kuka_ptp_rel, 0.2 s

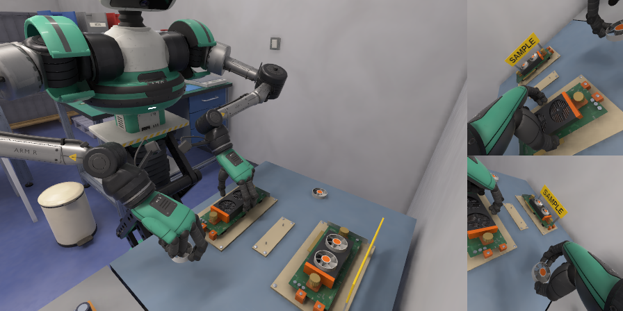R joints 74 73 -88 120 58 -44 31, 457 -215 81, 0 1 -100, 90 44 0, 38, tips 15 20 124, 24 73 126, 6 72 125, -10 43 57, -22 42 52. L joints 74 29 -98 117 31 -86 95, 408 5 47, -1 2 -100, -100 -2 1, 72, tips 15 -2 124, 23 -89 125, 7 -89 125, -10 -42 60, -22 -40 54. Torso joints 316. Base. Camera 753 -405 471, -57 67 -47, 76 66 1

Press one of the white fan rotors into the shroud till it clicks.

R: GRIP(23.1)
R: SET_middle({middle_x 0.0, middle_y 1.3, middle_z -0.1})
R: SET_ring({ring_x 0.4, ring_y -0.2, ring_z 1.2})
R: SET_little({little_x 0.7, little_y -0.6, little_z 1.1})
L: PTP_REL {A1 0.11, A2 0.01, A3 0.14, A4 0.08, A5 0.18, A6 -0.12, A7 -0.08}
L: GRIP(70.1)
L: SET_thumb({thumb_x -0.1, thumb_y -2.1, thumb_z 0.8})
L: SET_index({index_x 0.1, index_y 1.6, index_z 0.3})
L: SET_middle({middle_x -0.1, middle_y 1.8, middle_z 0.1})
L: SET_ring({ring_x 0.1, ring_y 2.4, ring_z 2.4})
